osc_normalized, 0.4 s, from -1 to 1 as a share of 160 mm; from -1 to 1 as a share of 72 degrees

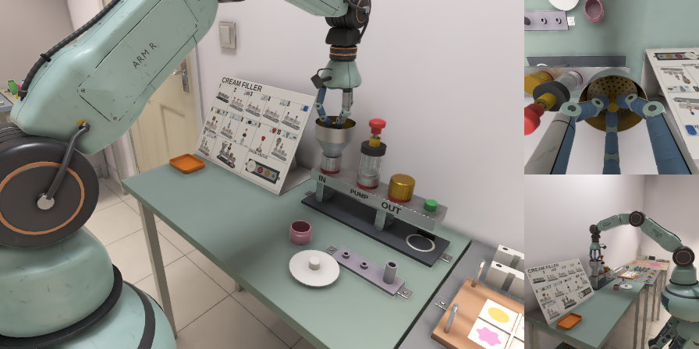R 577 -230 239, 1 0 -100, 79 61 0, 13, tips 0 -12 147, 13 8 146, -14 8 147. Base. Camera -219 -379 519, 81 35 -48, 40 -92 0

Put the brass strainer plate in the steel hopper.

[0.001, -0.001, -0.047, 0.000, 0.000, 0.000, 0.99, 0.000, 0.000, 0.000, 0.000, 0.000, 0.000, 0.000, 0.000, 0.000, 0.000, 0.000, 0.000]
